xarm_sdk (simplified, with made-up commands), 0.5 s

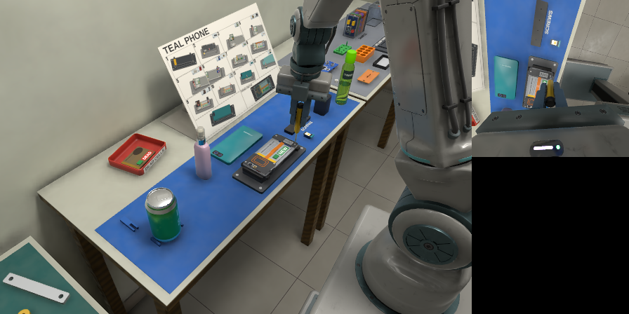R 382 -237 852, 0 1 -100, -97 -23 0, 14. Base. Camera 120 431 1359, 41 -62 -67, -84 -55 0
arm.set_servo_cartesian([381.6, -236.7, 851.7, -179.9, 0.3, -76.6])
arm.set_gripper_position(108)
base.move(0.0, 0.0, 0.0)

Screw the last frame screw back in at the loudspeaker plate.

arm.set_servo_cartesian([381.5, -236.8, 849.7, -180.5, 0.4, -147.2])
arm.set_gripper_position(0)
base.move(0.1, -0.1, 0.0)
